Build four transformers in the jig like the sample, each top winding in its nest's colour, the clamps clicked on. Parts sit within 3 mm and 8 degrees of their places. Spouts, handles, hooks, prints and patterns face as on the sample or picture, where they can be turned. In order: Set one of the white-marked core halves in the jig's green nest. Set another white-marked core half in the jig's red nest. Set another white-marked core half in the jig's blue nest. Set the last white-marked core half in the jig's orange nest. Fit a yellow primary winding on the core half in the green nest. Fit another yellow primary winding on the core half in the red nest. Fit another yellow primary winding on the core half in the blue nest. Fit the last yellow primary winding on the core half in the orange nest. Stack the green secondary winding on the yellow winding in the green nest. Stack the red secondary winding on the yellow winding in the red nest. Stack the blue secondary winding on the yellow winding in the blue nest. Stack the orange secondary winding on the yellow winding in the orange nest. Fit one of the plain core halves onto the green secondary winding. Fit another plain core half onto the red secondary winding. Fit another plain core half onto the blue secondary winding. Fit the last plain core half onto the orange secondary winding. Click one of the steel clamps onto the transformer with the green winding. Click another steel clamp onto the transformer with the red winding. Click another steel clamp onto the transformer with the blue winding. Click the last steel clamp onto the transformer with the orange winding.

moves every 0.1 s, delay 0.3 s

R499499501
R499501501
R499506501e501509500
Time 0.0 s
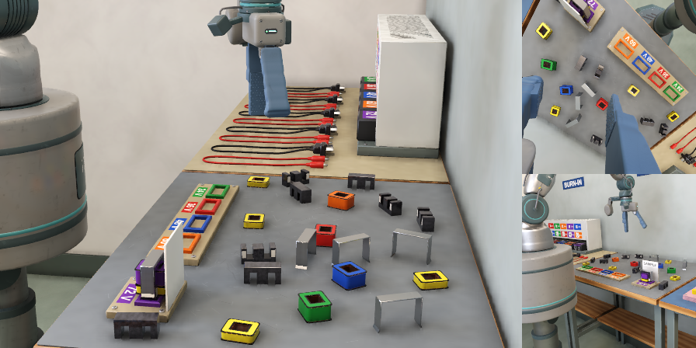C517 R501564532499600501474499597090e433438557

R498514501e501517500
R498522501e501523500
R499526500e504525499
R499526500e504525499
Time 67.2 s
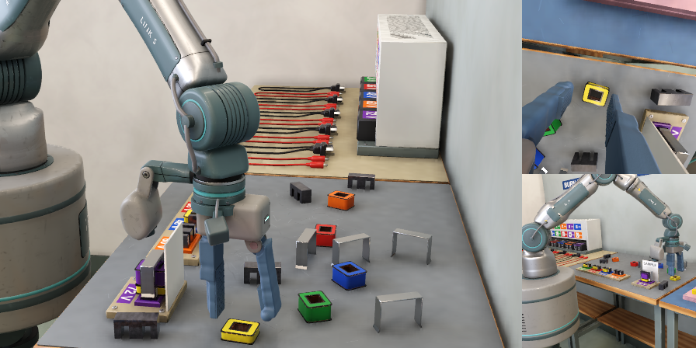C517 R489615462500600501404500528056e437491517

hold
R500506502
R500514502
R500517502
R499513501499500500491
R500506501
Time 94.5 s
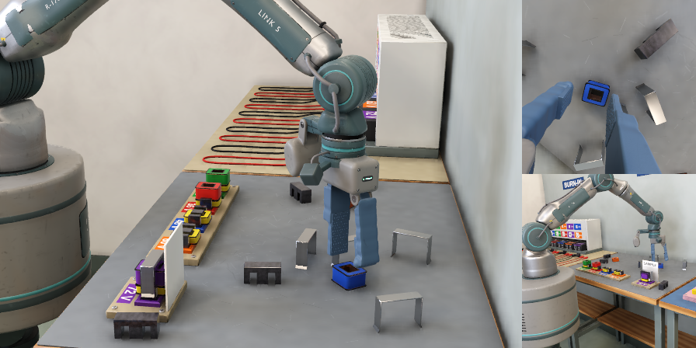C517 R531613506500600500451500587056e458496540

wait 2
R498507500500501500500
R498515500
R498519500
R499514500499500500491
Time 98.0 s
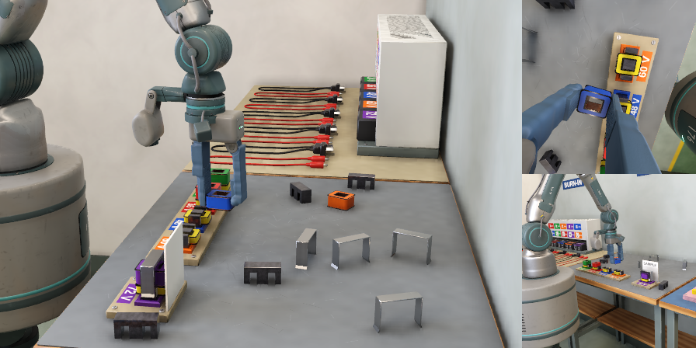C517 R475605547501600499403501523043e424462563

R494505505500498500500
R498502502
hold
hold
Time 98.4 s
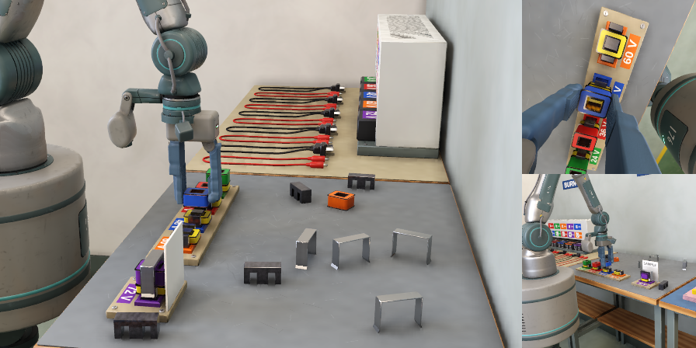C517 R468608552500600500401500514043e422461565

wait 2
R499502500
R499505500
R499507501
R499506501
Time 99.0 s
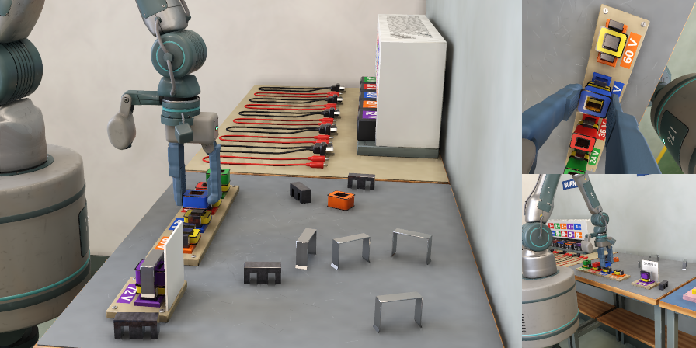C517 R468608552500600500401500514043e423461565

R499504501
R499502500
hold
hold
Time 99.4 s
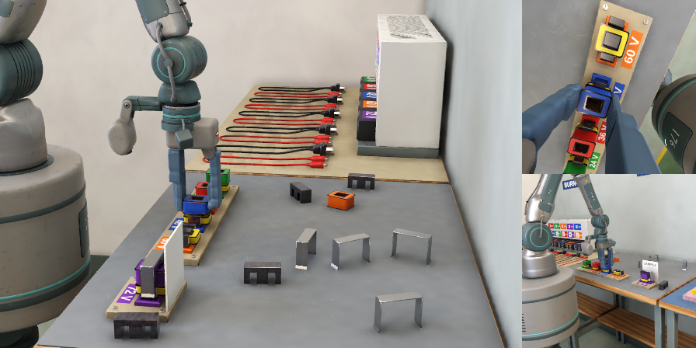C517 R468611552500600500401500514043e426462564

hold
R499499501
R499499501500500500510
hold
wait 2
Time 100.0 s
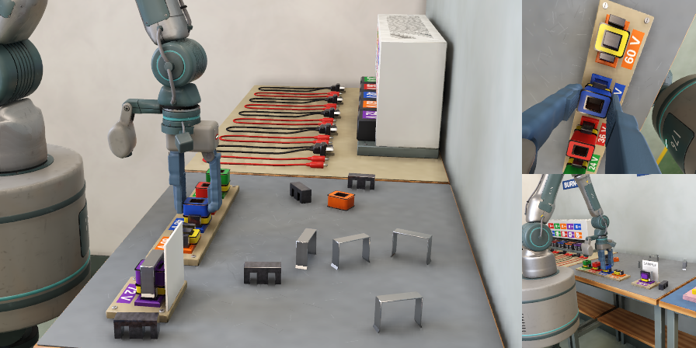C517 R468612552500600500401500514043e426462564

hold
R498497501
R497492501
R497484501
R504477504500501500503
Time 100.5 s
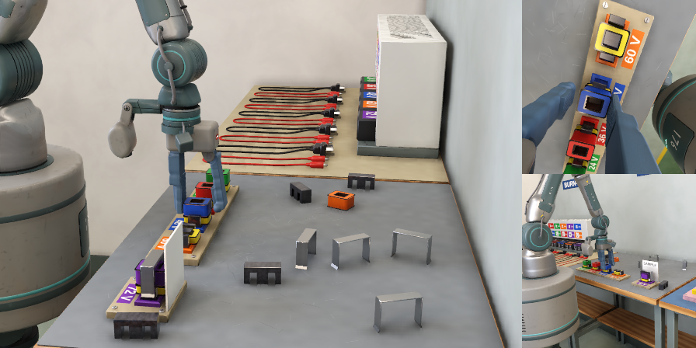C517 R468612552500600500401500514053e426462564

R515472509500503500500
R529476517500505500500
R540486523500508500500
R547495526500509500500
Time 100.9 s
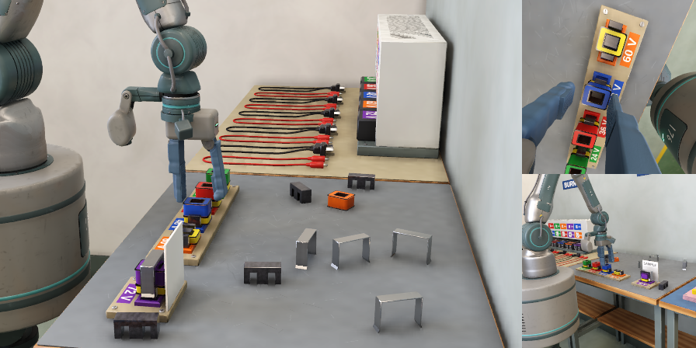C517 R470604553500600500401500516056e420459566

R549499527501509500500
R549499527501509499500
R548499527501509499500
R548499527500509499500
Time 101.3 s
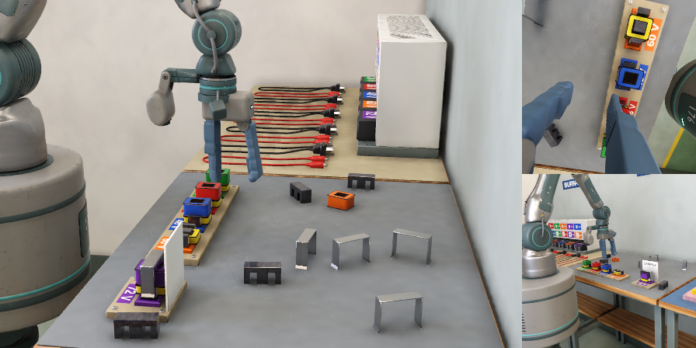C517 R488601563499600499404499527056e428462571

R549499527500510499500
R549499527501510499500
R548500527501509499500
R547504526501509499500
